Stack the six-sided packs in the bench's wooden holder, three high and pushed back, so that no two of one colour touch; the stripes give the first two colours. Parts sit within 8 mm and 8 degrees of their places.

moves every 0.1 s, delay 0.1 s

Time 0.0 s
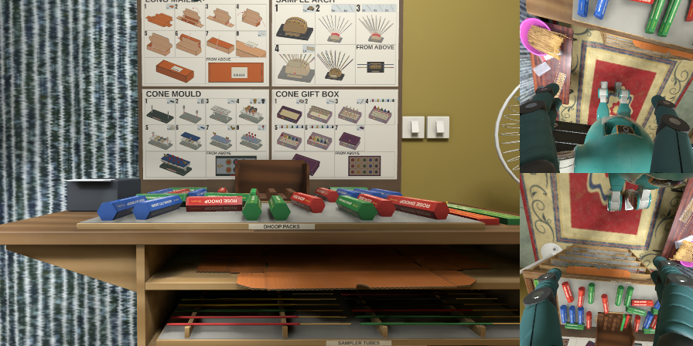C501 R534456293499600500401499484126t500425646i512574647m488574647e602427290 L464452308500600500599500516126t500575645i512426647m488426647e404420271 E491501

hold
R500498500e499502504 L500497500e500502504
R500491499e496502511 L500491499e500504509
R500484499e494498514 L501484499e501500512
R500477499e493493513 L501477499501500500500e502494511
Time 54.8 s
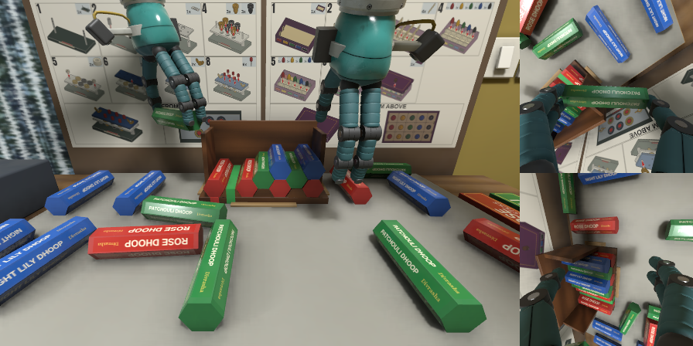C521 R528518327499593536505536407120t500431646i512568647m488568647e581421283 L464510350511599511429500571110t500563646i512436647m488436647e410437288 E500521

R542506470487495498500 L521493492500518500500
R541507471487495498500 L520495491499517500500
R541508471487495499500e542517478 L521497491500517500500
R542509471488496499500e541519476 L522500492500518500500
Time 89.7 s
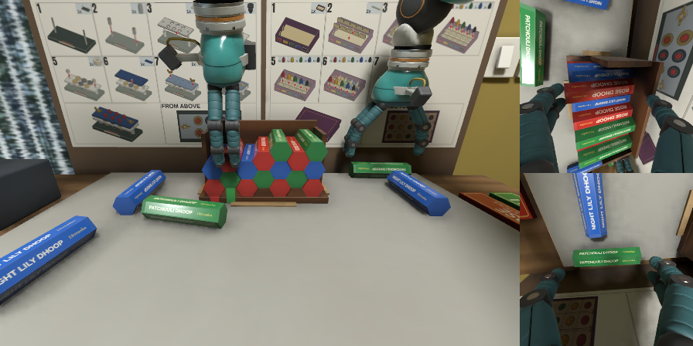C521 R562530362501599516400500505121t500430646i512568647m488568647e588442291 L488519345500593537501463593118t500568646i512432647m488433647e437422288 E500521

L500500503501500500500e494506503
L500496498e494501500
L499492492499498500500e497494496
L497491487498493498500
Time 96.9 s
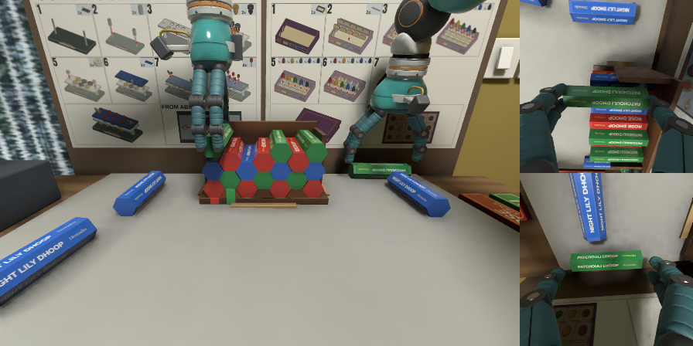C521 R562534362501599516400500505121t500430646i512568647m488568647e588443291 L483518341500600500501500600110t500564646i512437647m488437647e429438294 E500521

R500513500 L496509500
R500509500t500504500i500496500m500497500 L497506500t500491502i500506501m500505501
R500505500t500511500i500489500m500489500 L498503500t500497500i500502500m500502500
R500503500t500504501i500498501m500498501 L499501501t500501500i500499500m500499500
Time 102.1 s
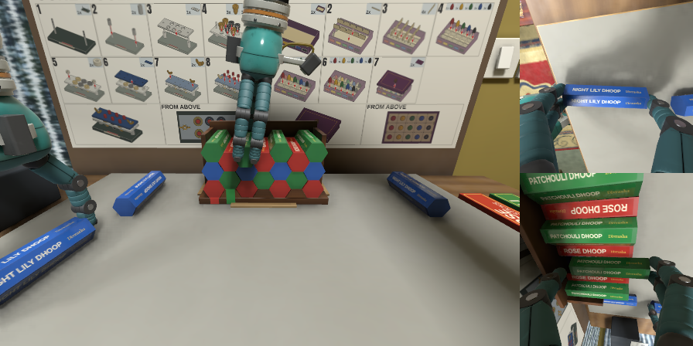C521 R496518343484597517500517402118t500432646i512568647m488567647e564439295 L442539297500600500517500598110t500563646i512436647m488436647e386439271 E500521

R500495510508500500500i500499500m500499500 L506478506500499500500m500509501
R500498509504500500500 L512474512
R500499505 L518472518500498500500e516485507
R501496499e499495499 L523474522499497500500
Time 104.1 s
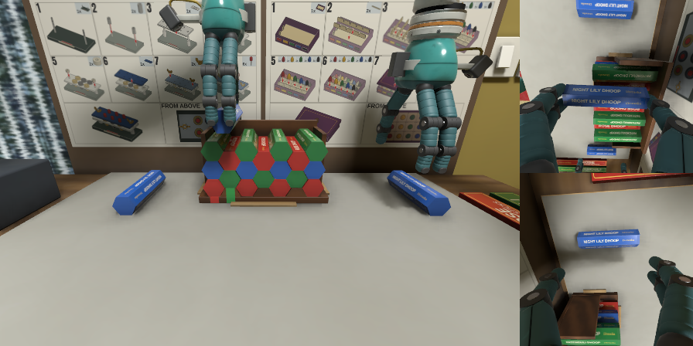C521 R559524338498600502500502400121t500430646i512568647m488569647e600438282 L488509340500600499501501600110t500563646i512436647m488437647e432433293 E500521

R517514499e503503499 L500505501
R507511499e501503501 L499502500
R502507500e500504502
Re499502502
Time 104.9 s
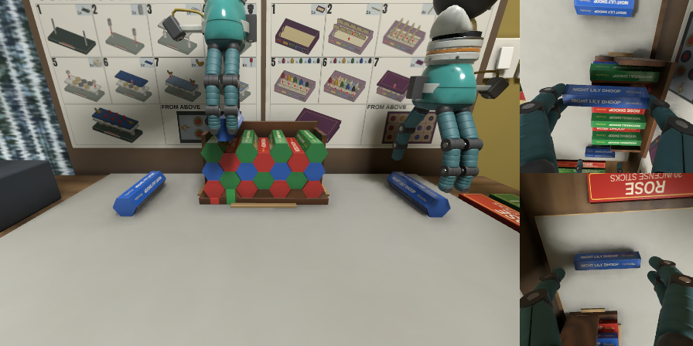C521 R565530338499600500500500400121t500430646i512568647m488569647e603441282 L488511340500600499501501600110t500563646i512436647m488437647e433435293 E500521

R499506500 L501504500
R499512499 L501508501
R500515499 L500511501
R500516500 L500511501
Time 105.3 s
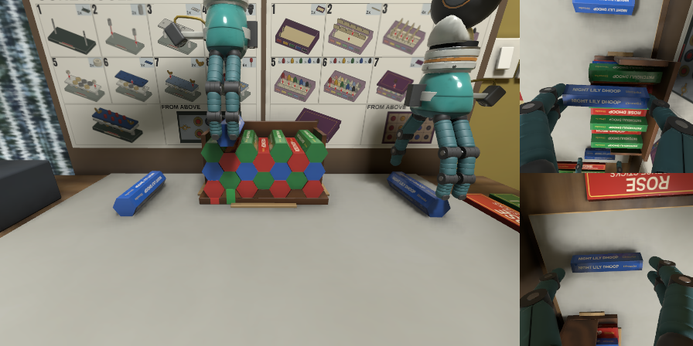C521 R565534337499600500500500400121t500430646i512568647m488569647e603443282 L488514341500600499501501600110t500563646i512436647m488437647e433436294 E500521

R500513500 L500508500
R500509499t500504500i500496500m500497500 L500505501t500492501i500507501m500507501
R500505500t500511500i500489500m500489500 L500503501t500497501i500502501m500502501
R500503500 L500501501501501500500t500501500i500499500m500499500
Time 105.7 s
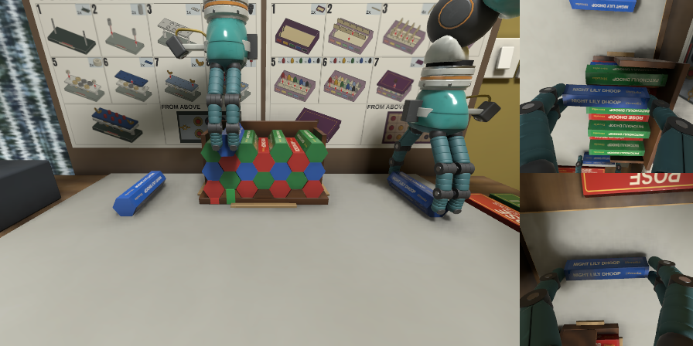C521 R565539337499600500500500400117t500433646i512566647m488567647e602445284 L488517341500600499501501600110t500564646i512436647m488437647e434438295 E500521

Rt500502501i500499501m500500501 L500498501506500500500t500502500i500498500m500498500
Rt500506503i500497502m500499502 L499494500511500499500t500503500i500497500m500497500
R500495500t500511503i500493502m500495502 L499491503515500499500
R499489499i500492502m500493502 L500491507516500500500i500499500m500499500
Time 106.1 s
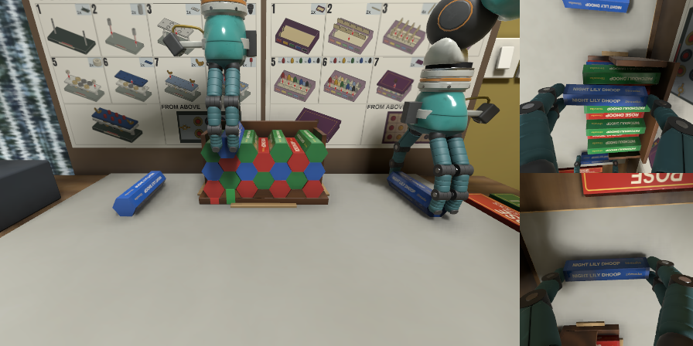C521 R565539337499600500500500400112t500435646i512564647m488564648e602446284 L488516342501599511501489599116t500567646i512433647m488433647e432435293 E500521

R493478500t500511501i500490501m500492501 L501493510512500500500t500501500i500501500
R486470502m500491501 L500496510507500500500
R476466502 L500498508
R468466502499501499500m500492501 L500499505
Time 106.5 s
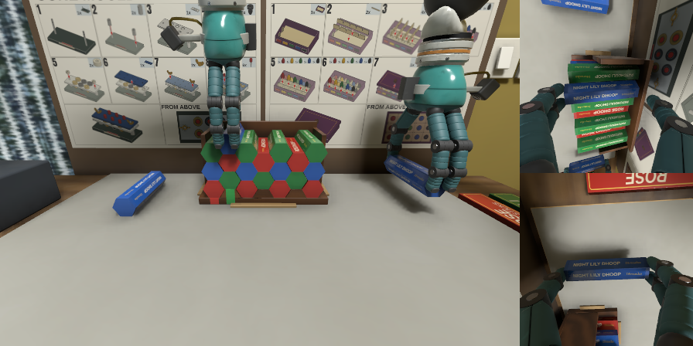C521 R561529338499600500500500400110t500436646i512563647m488563648e602442283 L488513346500597526501474597118t500568646i512433647m488433647e430430291 E500521

R462469502e475485509 L499497500
R460473503e472485509 L496496495
R459477503 L486498493499500500500
R457478503 L474503493497500500500t500501500i500499500m500499500
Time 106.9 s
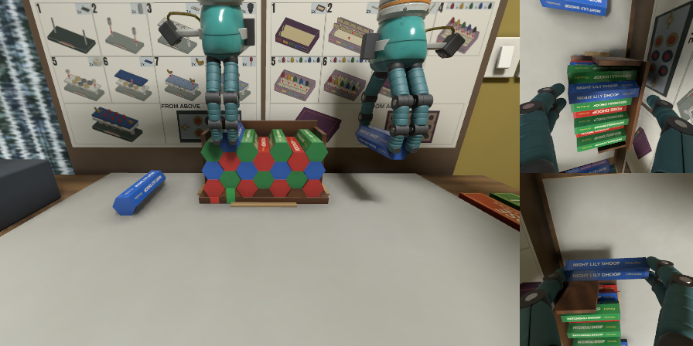C521 R545516339500600499499499400110t500436646i512563647m488563647e592435286 L487512346501597526501474597118t500568646i512433647m488433647e430429291 E500521

R455481502 L462509493493500500500
R454485503 L454514492490500500500e469506494
R457490503 L452516492489500500500
R462495502 L454518492489500500500
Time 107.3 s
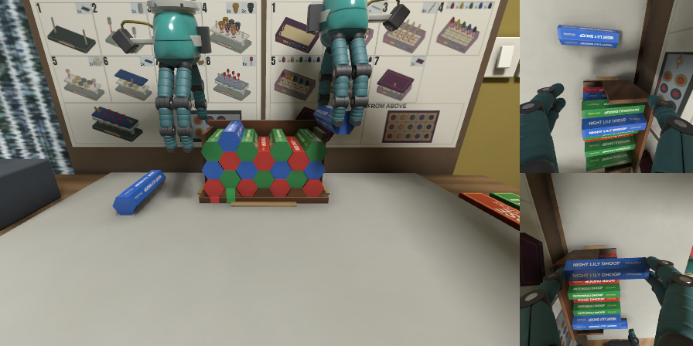C521 R525508340500600499499499400110t500436646i512563647m488563647e579432290 L470516342501599515501485599120t500569646i512432647m488432647e418431288 E500521

R473502501 L458521493490500501500
R484508501 L463523494492500501500
R493509501 L474522495494500500500
R498507501 L486518498497500500500
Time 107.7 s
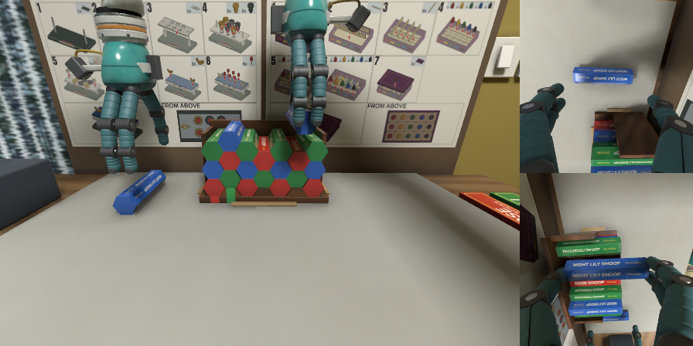C521 R515509341501600499499499400110t500436646i512563647m488563647e569434293 L452525339500600502501498600120t500569646i512432647m488432647e407437286 E500521

R501504500 L495513499
L499508499
L500504500
L500501500499500500500
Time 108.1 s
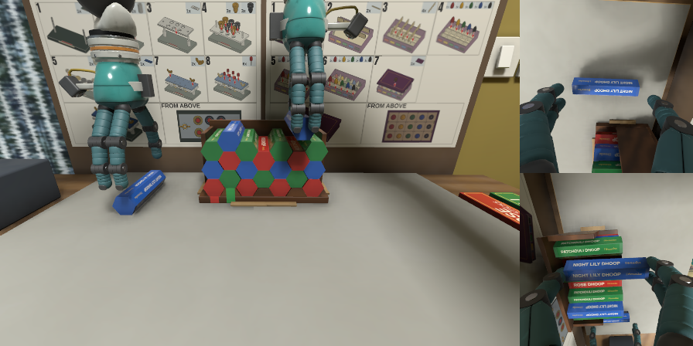C521 R515511341500600499499499400110t500436646i512563647m488563647e568435293 L450530338500600500501500600120t500569646i512432647m488432647e405440287 E500521

L500500500
hold
R500500500 L500501500
R499504500 L500506500
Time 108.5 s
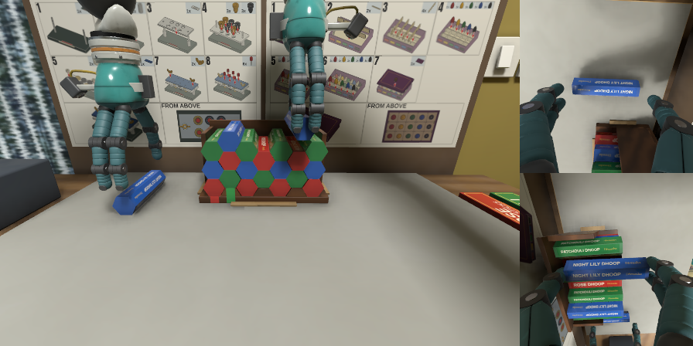C521 R515511341500600499499499400110t500436646i512563647m488563647e568435293 L450530338500600499501501600120t500569646i512432647m488432647e405441287 E500521

R499508501501499500500 L500511500
R499510501 L500515500
R500510501 L500516500
R500509500 L500513500
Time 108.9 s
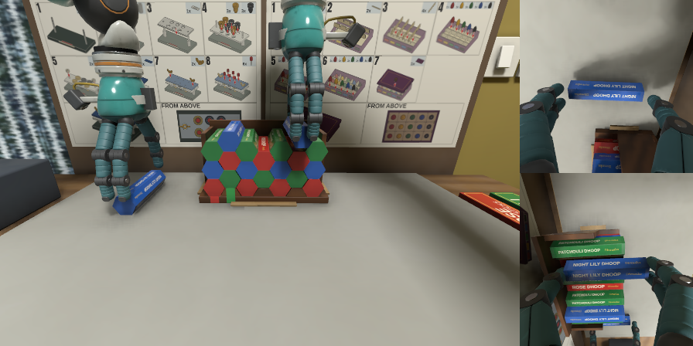C521 R515514341500600500500500400110t500436646i512563647m488563647e568436294 L450535338500600499501501600120t500569646i512432647m488432647e406443288 E500521

R500507500t500508501i500493501m500495501 L500509500t500495500i500503500m500504500
R500503501t500503501i500498501m500498501e498499500 L500505500t500489500i500511500m500511500
Rt500499500i500501500m500501500 L500503500t500496501i500502501m500502501
R500497501505500500500t500498500i500502500m500502500 Lt500494501i500503501m500503501
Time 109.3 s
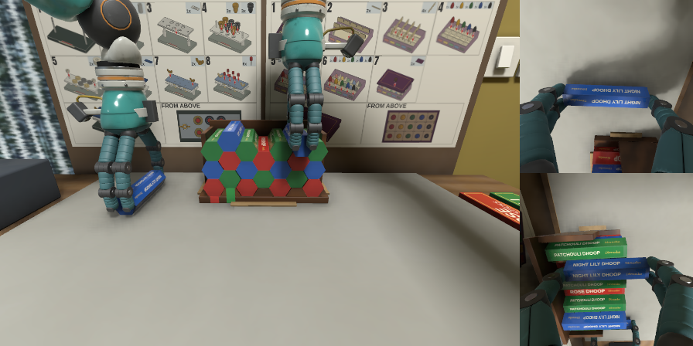C521 R515517341500600500500500400111t500435646i512564647m488564647e568437294 L450539338500600499501501600111t500565645i512436647m488437647e406445289 E500521

R501495501511500500500t500497500i500503500m500503500 Lt500489503i500506502m500505502
R501491503516500501500 L500495499i500508502m500507502
R500490507517500501500m500501500 L500487499t500489502i500509502m500509502
R500492510512500500500t500499500i500501500 L503474500
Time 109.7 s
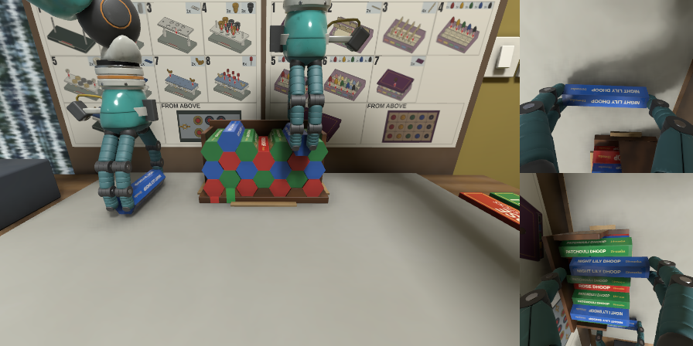C521 R515514343500598518500518402118t500432646i512567647m488567647e570432292 L450538338500600499501501600110t500563647i512435647m488436647e406445289 E500521

R500496510506500500500m500499500 L508464501i500509501m500509501e503480495
R500499508 L518460501
R500500504501500500500 L528461501
R500497498 L536467502
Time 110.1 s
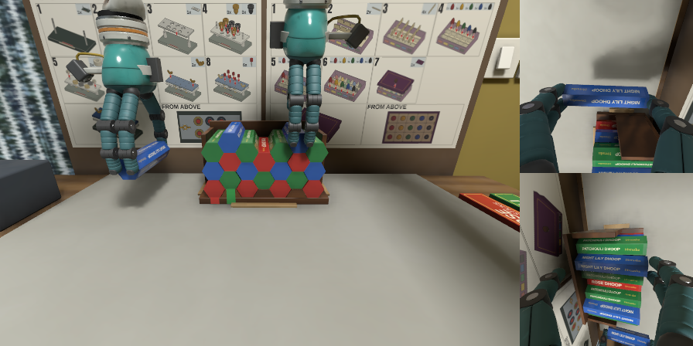C521 R515513347500596526500526404119t500431646i512568647m488567647e571429290 L456523338500600499501501600110t500563646i512436647m488437647e408438287 E500521

R501491491499500500500 L541471503
R505487480497500500500 L545477502
R510486469495500500500m500501500 L547480502
R515488460493500500500 L549484502e539494506
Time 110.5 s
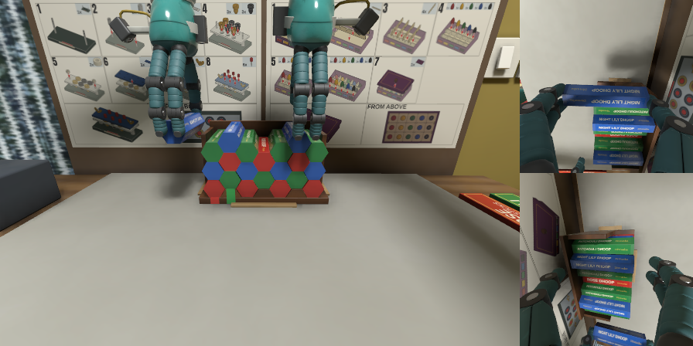C521 R516509341500597524500524403119t500431646i512568647m488566647e573427289 L474511339500600499501501600110t500563646i512436647m488436647e419433290 E500521

R518491456491500500500 L549488502
R520494455489500500500e524490485 L547494502
R520496456488500500500 L542500502
R519499458490500500500 L530506501
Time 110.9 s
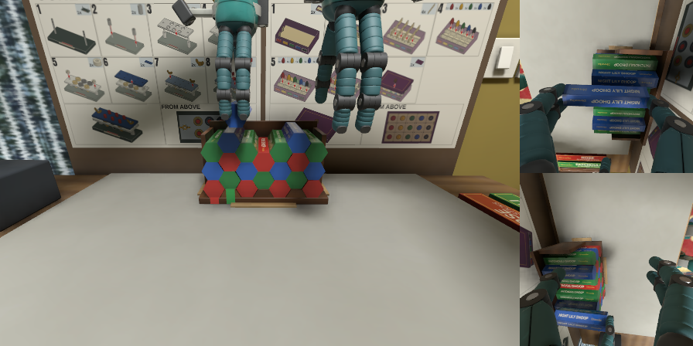C521 R524505321500599511500511401119t500431646i512568647m488568647e583422282 L494507340500600499501501600110t500563646i512436647m488436647e437433293 E500521

R517501462492500499500 L518511501
R513503471494501499500 L508510501
R509506482 L502508500
R505507491498500500500
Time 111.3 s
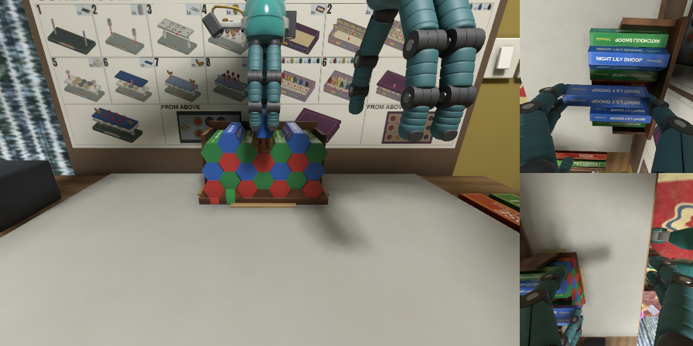C521 R531506307500600501499501400119t500431646i512568647m488568647e592421277 L501511340500600499501501600110t500563646i512436647m488437647e445436294 E500521

R501506497 L500501500501500500500
R500504500
hold
hold
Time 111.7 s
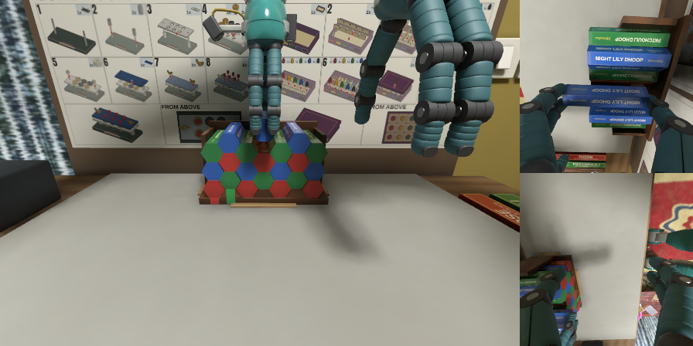C521 R531508305500600500499500400119t500431646i512568647m488568647e594421277 L501512340500600500501500600110t500563646i512436647m488437647e445436294 E500521

hold
L500504501
L500509502
L500512502
L500511502
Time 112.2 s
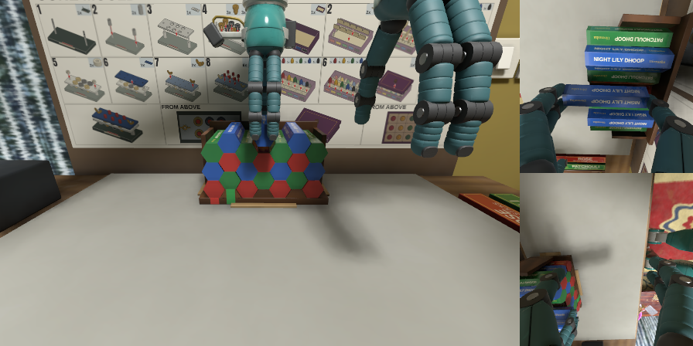C521 R531508305500600500499500400119t500431646i512568647m488568647e594422277 L501514341500600500501500600110t500563646i512436647m488437647e445438295 E500521

L500508501
L500506500t500493501i500507501m500506501
L500503500t500498500i500502500m500502500
L500501501501500500500t500501500i500499500m500499500
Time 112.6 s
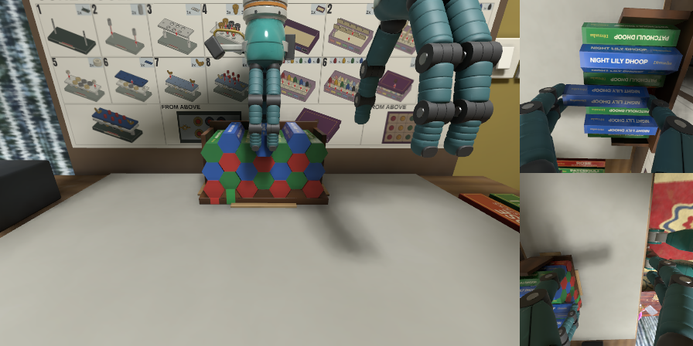C521 R531508305500600500499500400119t500431646i512568647m488568647e594422277 L501517341500600500501500600110t500564646i512436647m488437647e445440295 E500521

L500497501505500500500t500502500i500498500m500498500
L500494500511500500500t500502500i500497500m500497500
L500491503515500499500
L499490507516500499500i500499500m500499500
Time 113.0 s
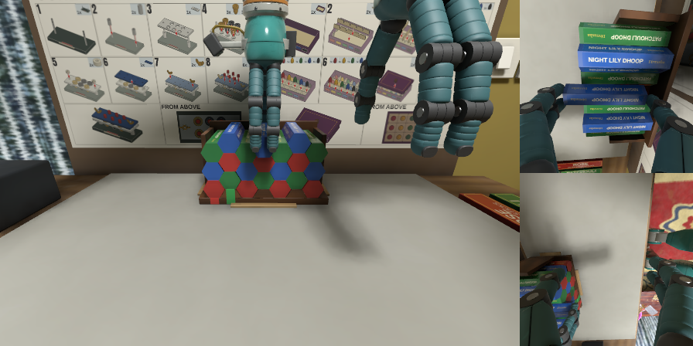C521 R531508305500600500499500400119t500431646i512568647m488568647e594422277 L501516342500599511501489599116t500566646i512433647m488434647e444436294 E500521

L500492509512500500500t500501500
L500496508507500500500
L500499506t500501500
L499500504
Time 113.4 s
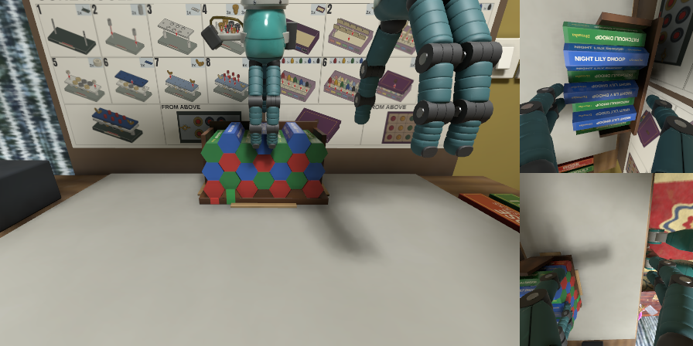C521 R531508305500600500499500400119t500431646i512568647m488568647e593422277 L501513346501597526501474597118t500568646i512433647m488433647e442431292 E500521

L500501502
hold
hold
hold
L500496496
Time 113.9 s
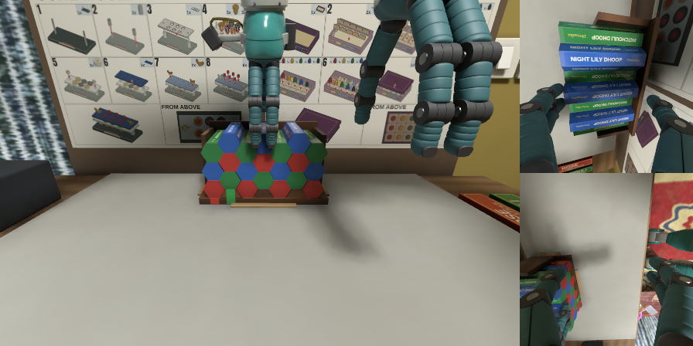C521 R531508305500600500499500400119t500431646i512568647m488568647e594422277 L501513346501597526501474597118t500568646i512433647m488433647e443431292 E500521

L498491491
L492487482498500500500
L486485474496500500500t500501500
L478486469495500500500m500499500
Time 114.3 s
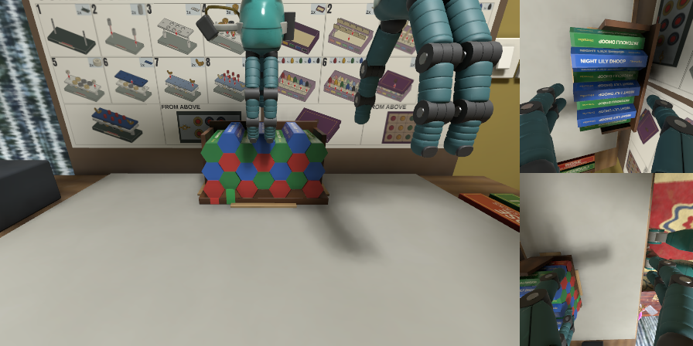C521 R531508305500600500499500400119t500431646i512568647m488568647e593422277 L500510342501597525501475597118t500568646i512433647m488433647e440428290 E500521

L473488465493500500500e470481485
L470491464491500500500i500499500e469486486
L468493464490500501500
L468495465490500501500
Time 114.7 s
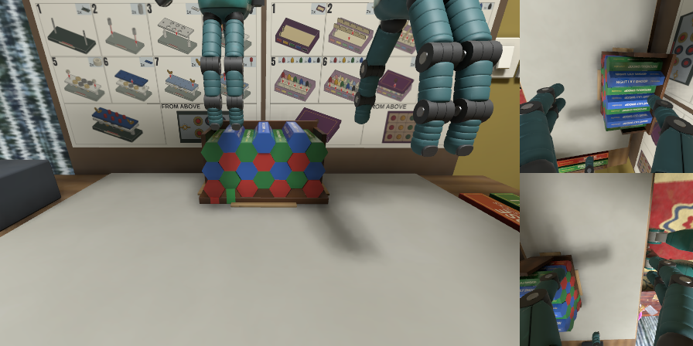C521 R531508305500600500499500400119t500431646i512568647m488568647e594422277 L489505328501599516501484599120t500569646i512432647m488432647e427420285 E500521

L467497465491500500500
L469498468492500500500
L473500472494500501500
L479503479496500501500
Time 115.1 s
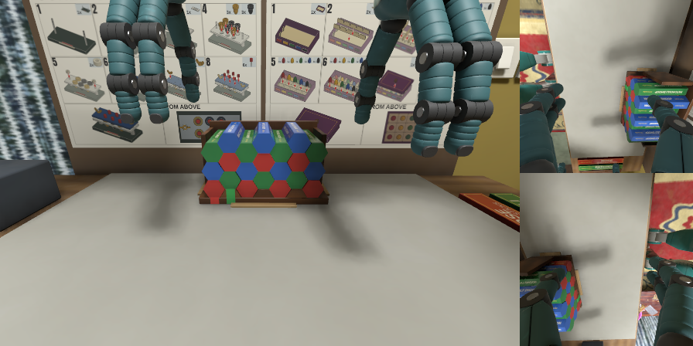C521 R531508305500600500499500400119t500431646i512568647m488568647e594422277 L475503312501600504501496600120t500569646i512431646m488432647e412419278 E500521

R500500500 L486505486
L493506493498499500500
L498505498
L500504500
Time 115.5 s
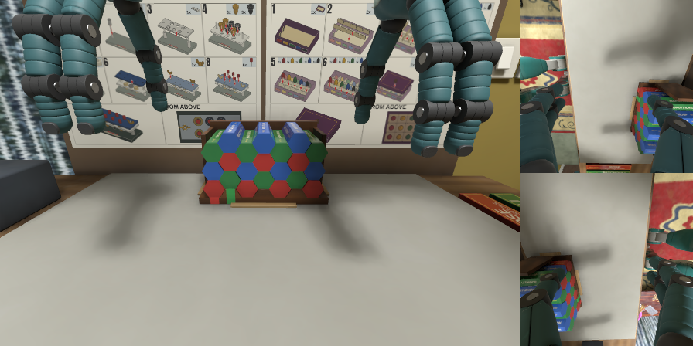C521 R531508305500600500499500400119t500431646i512568647m488568647e594422277 L468505306500600500501500600120t500569646i512431646m488432647e406419275 E500521

hold
hold
hold
hold
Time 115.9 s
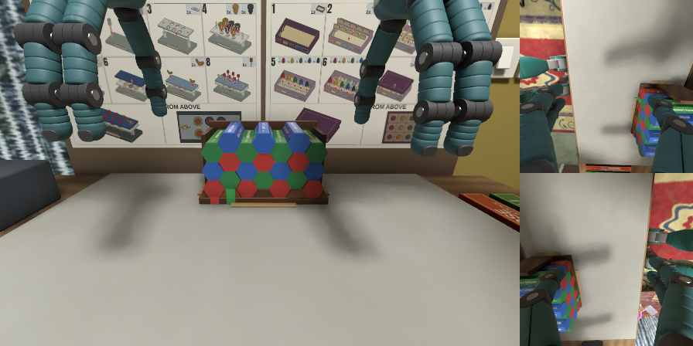C521 R531508305500600500499500400119t500431646i512568647m488568647e593421277 L468506305500600499501501600120t500569646i512431646m488432647e406420275 E500521

hold
hold
hold
hold
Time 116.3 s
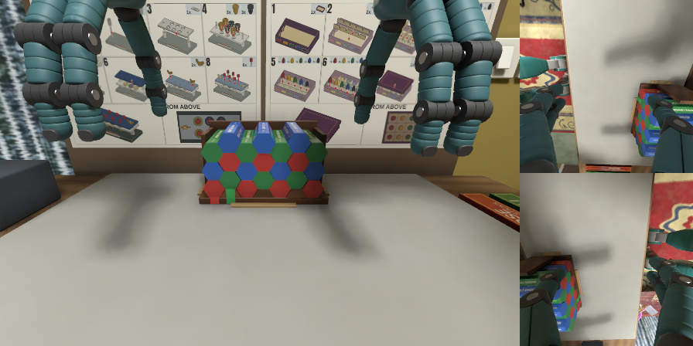C521 R531508305500600500499500400119t500431646i512568647m488568647e593421277 L468506306500600499501501600120t500569646i512431646m488432647e406420275 E500521

hold
hold
hold
hold
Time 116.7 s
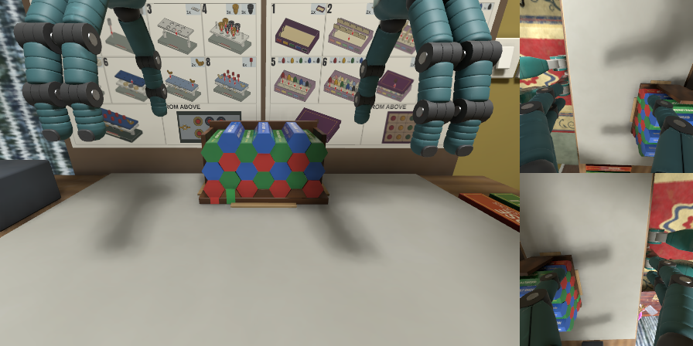C521 R531508305500600500499500400119t500431646i512568647m488568647e593421277 L468506306500600499501501600120t500569646i512431646m488432647e406420275 E500521

done
